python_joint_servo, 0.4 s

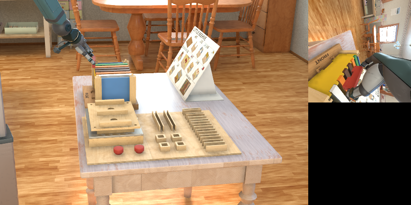R joints 59 44 101 -17 -54, 382 -575 212, -21 -59 -78, 94 -33 0, 51, tips 16 2 124, 15 93 126, 6 44 67. Torso joints 716. Base. Camera -1531 48 804, 84 -41 -37, -43 -90 2
arm.servo_j([1.034, 0.776, 1.764, -0.298, -0.935])
arm.gripper.move(0.051)
arm.move_thumb(0.016, 0.002, 0.124)
arm.move_index(0.015, 0.093, 0.126)
arm.move_middle(0.006, 0.044, 0.067)
torso.move(0.716)
base.move(0.000, 0.000, 0.000)

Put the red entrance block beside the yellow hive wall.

arm.servo_j([1.035, 0.774, 1.767, -0.300, -0.935])
arm.gripper.move(0.037)
arm.move_thumb(0.016, 0.008, 0.125)
arm.move_index(0.015, 0.087, 0.126)
arm.move_middle(0.006, 0.044, 0.068)
base.move(0.057, -0.001, -0.021)
